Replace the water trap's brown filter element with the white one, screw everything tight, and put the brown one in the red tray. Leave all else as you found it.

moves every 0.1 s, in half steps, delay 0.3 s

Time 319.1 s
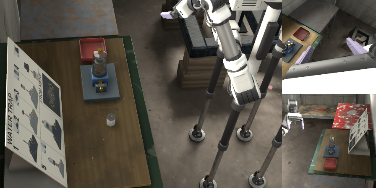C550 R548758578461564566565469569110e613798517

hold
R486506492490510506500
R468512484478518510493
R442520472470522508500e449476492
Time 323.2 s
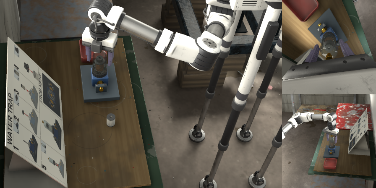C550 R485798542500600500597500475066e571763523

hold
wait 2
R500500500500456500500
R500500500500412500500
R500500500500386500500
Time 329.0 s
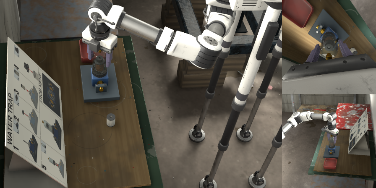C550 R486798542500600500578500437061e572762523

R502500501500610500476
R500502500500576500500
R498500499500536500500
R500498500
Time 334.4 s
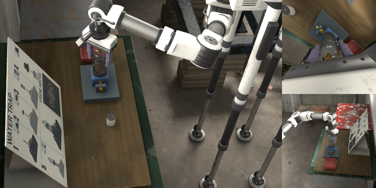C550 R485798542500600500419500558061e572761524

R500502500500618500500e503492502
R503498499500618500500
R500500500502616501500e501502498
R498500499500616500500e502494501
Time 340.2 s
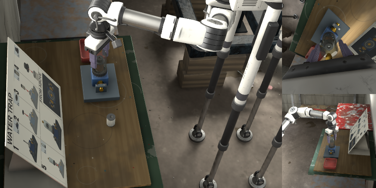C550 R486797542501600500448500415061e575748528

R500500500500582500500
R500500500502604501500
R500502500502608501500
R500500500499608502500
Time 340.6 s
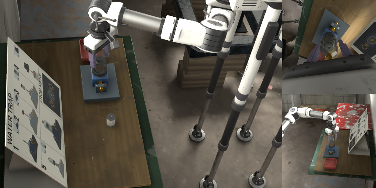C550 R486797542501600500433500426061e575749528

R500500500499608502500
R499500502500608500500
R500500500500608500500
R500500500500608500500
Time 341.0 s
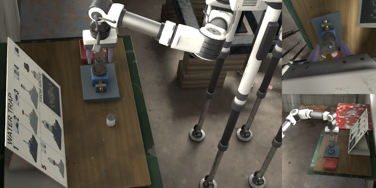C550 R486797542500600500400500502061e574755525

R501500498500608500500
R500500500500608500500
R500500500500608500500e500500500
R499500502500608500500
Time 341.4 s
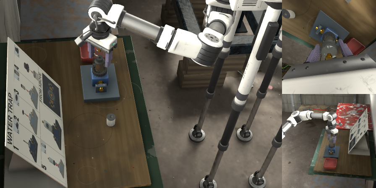C550 R486797542500600500429500571061e572760524

R500500500500608500500
R500500500502608501500e503498499
R500500500502608501500
R500498500499608502500
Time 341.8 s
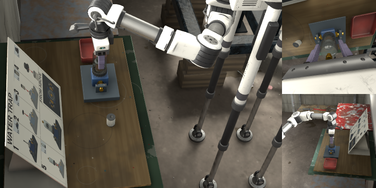C550 R486797542501600500488500599061e572761524

R500500500500602500476e498506499
R500502500500570500500
R500500500500534500500
R500500500
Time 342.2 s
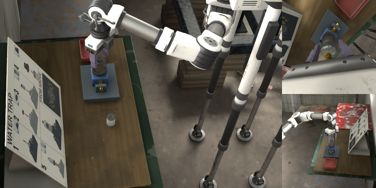C550 R486797542500600500560500580061e571762523

hold
hold
hold
hold
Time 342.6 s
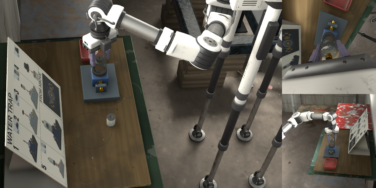C550 R486797542500600500577500564049e571762523

R500500500500456500500
R500500500500414500500
R500500500500392500500
R500500500500392500500
R500500500500392500500
R500500500500392500500e509464512
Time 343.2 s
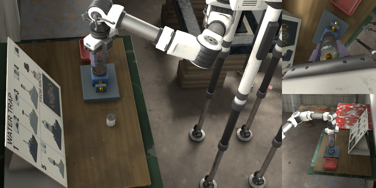C550 R486797542500600500547500588049e572759524

R500498500501390498500
R500498500501390498500e506474510
R500498500501390498500e499498502
R502496501501392498500
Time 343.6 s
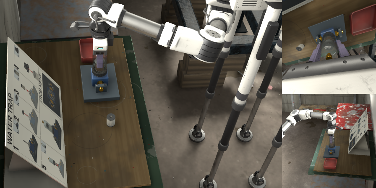C550 R485797542500600500473500596049e574753526

R502496501501392498500e497506498
R500494500501390498500e498502499
R500494500501390498500e497498501
R500494500501390498500e497500501
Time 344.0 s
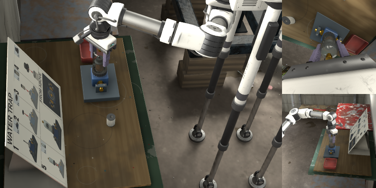C550 R486797542500600500414500551049e574752527

R500492500501390498500
R500492500501390498500e499488506
R500490500501392498500e496498502
R502492501501398498500e499498502
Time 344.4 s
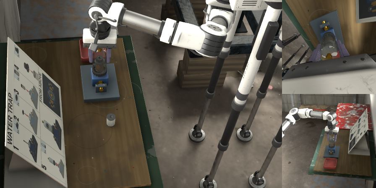C550 R486797542500600500401500486049e574752526

R499500502500434500500
R500500500500472500500
hold
hold
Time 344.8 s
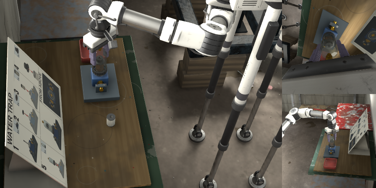C550 R486796542500600500443500418049e574750527

R500488500
R500474500500504500500
R500454500500516500500
R500442500500532500500
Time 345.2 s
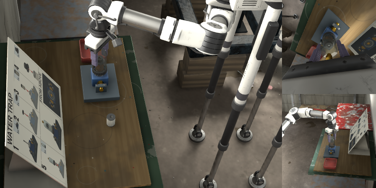C550 R486796542500600500448500415049e574750527

R499426502500540500500
R500418496500542500500
R494430467500540500500
R485454434500540500500
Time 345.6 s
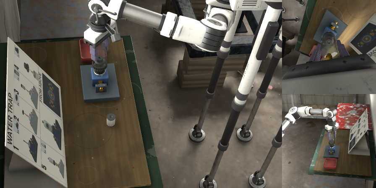C550 R485786542500600500435500424049e573746530

R478488409500540500500
R476512401499542502500
R478530398497542501500
R479540400497542501500
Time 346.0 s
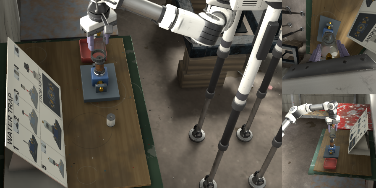C550 R484774536500600501418501442049e570745532

R479558412500540500500
R483576426499540502500
R488594449499542502500
R495602469497542501500
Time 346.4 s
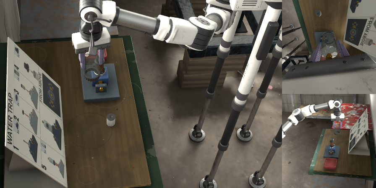C550 R479779513500600500404501472049e561753531

R497602489500542500500
R499594497500540500500
R500574500500540500500
R500554500499538502500
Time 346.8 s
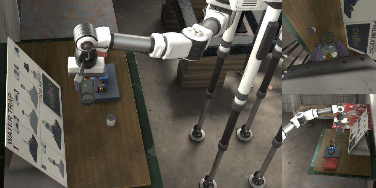C550 R477798504500600500400500501049e562763527

R500538500499524502500
R500526500500510500500
R499514502
hold
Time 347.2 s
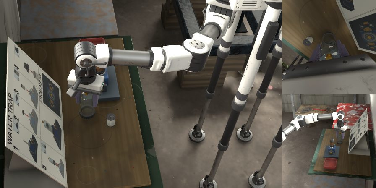C550 R477812504500600500404500528049e564769524

hold
R500502500502500501517
hold
hold
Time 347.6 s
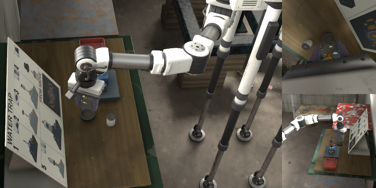C550 R477815504500600500405500530049e564770524

hold
hold
hold
R500490500500508500500
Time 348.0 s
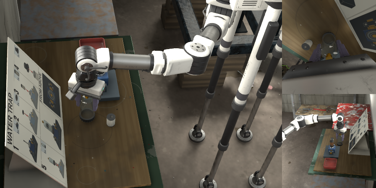C550 R477815504500600500405500530058e565770524

R500476500500524500500
R500452500500536500500
R500430500500540500500
R501412503500542500500
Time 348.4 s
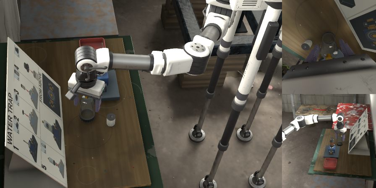C550 R477814504500600500406500533066e564769524

R503400511500542500500
R508410534500542500493
R515434566500540500500
R522464591500540500486e528486491
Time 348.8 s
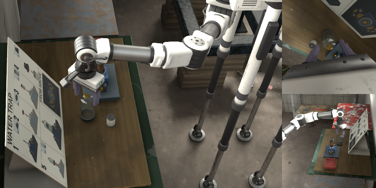C550 R477802504500600500417500556066e562764526

R524484603500540500500
R525498606500542500491
R525504606500542500500
R523514594501540498500
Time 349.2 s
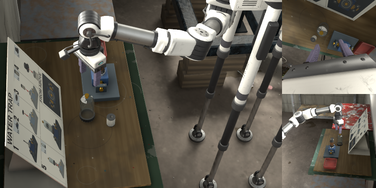C550 R480788516500600500436500577055e565757528

R515530571501540498500
R508540542503540499500
R503538518503542499500e506510494
R501526505502532501497e510494499
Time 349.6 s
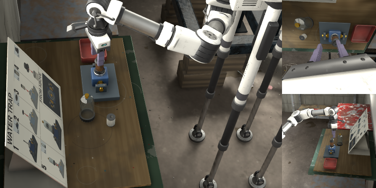C550 R484788537500600499462501592046e570758525

R502510501500516500500
R500502500
hold
R498502499500500500469
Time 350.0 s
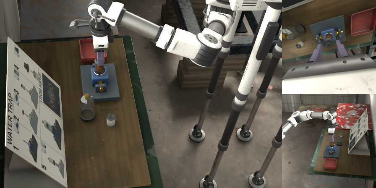C550 R486795542500600500489500599046e572759524

hold
hold
hold
hold
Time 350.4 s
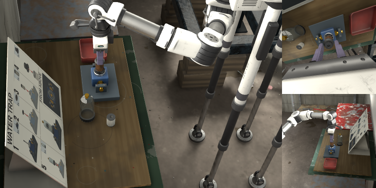C550 R486795542500600500490500599025e572759524

hold
R500500500500454500500
R500500500500408500500
R500500500500382500500
R500500500500382500500
R500500500500382500500
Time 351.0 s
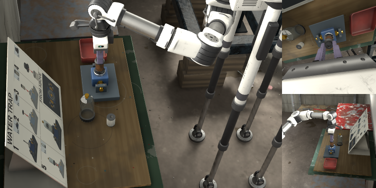C550 R486795542500600500470500595024e572757525

R500500500500382500500e507476508
R500500500500380500500e502494501
R500500500500380500500
R500500500500382500500e498504499
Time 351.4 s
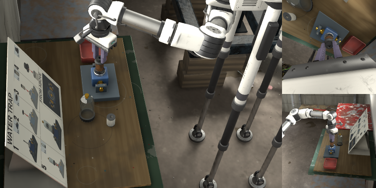C550 R486795542500600500410500543024e574751527

R500500500500382500500e500502500
R500500500500382500500
R502500501501388498517
R502500501501426498500
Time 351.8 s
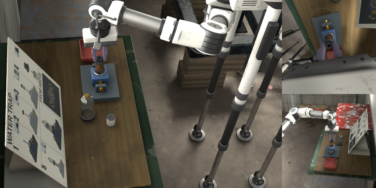C550 R486795542500600500408500461024e574751527

hold
R500500500500496500500
hold
hold
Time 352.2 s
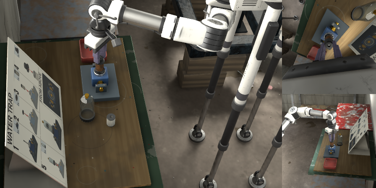C550 R486795542500600500447500415028e575747529

R500500500500508500500
R500500500500546500500
R500500500500588500500
R500500500500612500500
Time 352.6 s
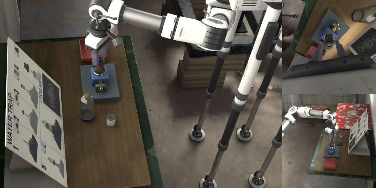C550 R486795542500600500447500415041e575747529

R500500500500616500500
R500500500500616500500e492536486
R500500500500618500500
R500500500500618500500
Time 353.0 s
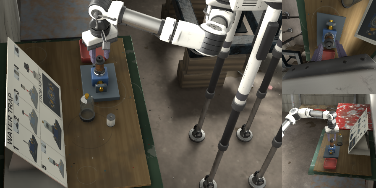C550 R486795542500600500409500459041e574751527

R500500500500618500500
R500500500500616500500
R500500500502616501500e499512497
R500500500502616501500e503500499
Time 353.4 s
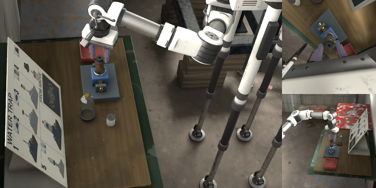C550 R486795542501600500408501539041e572758525

R500500500499618502500
R500500500499618502500e500500500
R500502500500618500500e502496501
R500500500500616500500
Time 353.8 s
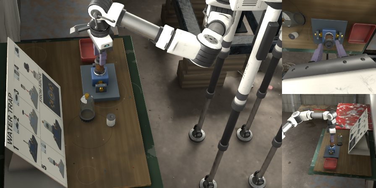C550 R486795542500600500475500597041e571760524

R500500500500616500500e500500500
R500500500500618500500e502496501
R500498500500618500500
R500500500500618500500e500500500
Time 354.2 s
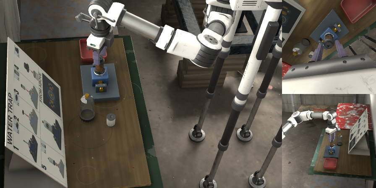C550 R486795542500600500554500584041e571761524

R500502500500616500500e502496501
R500500500500616500500
R500500500500618500500e500500500
R500500500500618500500e502496501
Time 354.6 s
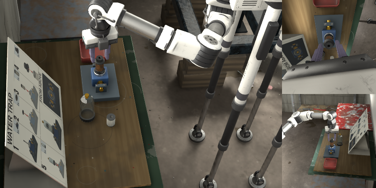C550 R486795542500600500596500527041e571761524

R500500500500618500500
R500500500500618500500e500500500
R500500500500616500500e502494501
R500498500500616500500
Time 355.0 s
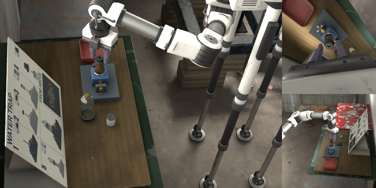C550 R486795542500600500579500439041e571761524

R500500500500610500472
R500502500500576500500
R500500500500536500500
hold
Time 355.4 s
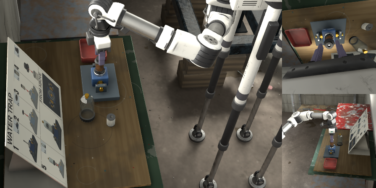C550 R486795542500600500511500401041e571762524

hold
hold
hold
hold
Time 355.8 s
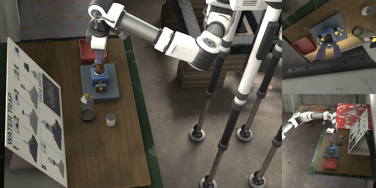C550 R486795542500600500495500400024e570763523

R500500500500454500500
R500500500500408500500
R500500500500384500500e509470508
R500500500500382500500
R500500500500382500500
R500500500500382500500
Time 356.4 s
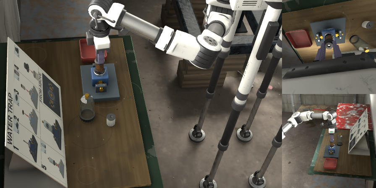C550 R486795542500600500544500410024e572760524

R500500500501382498500
R500500500501382498500
R500500500500382500500e503480506
R500500500498382499500e502490504
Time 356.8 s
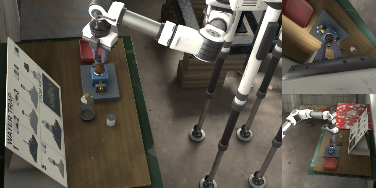C550 R486795542500600500596500472024e573754526

R500500500501382498500e501494503
R500500500501382498500e498504499
R500498500501382498500
R502498501501382498500e498504499
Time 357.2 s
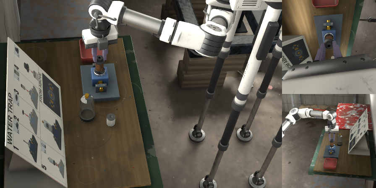C550 R485795542500600500586500552024e574751527

R502498501500382500500
R502498501500382500500e498504499
R502498501501382498500e498504499
R502498501501382498500e498500499
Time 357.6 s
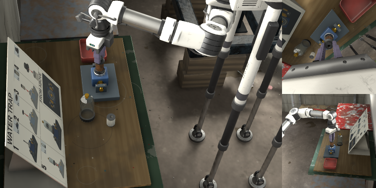C550 R485795542500600500529500596024e574751527

R502498501500384500500e498502499
R502498501500384500500
R502498501501382498500e499498502
R502498501501382498500e500498500
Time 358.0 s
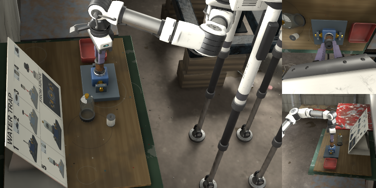C550 R485795542500600500441500581024e574751527

R502498501501382498500e498508496
R502498501500382500500e498504499
R501498503501382498500
R501498503501382498500e497500501
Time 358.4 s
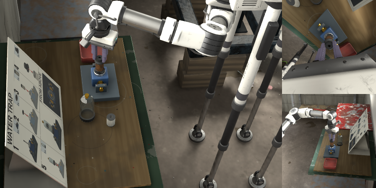C550 R486795542500600500401500511024e574751527

R501498503501382498500
R499498502501390498517e501488505
R499498502501428498500
R499498502501470498500
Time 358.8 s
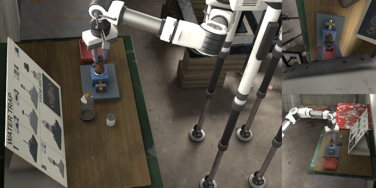C550 R486795542500600500418500443024e574751527

R500500500
R501500498500508500500
R501500498500546500500
R500500500500588500500
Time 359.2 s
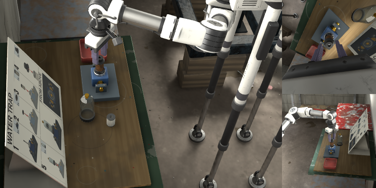C550 R485795542500600500449500414041e574749528

R500502500500612500500
R500500500500618500500
R500500500500618500500
R500500500500618500500e490534490
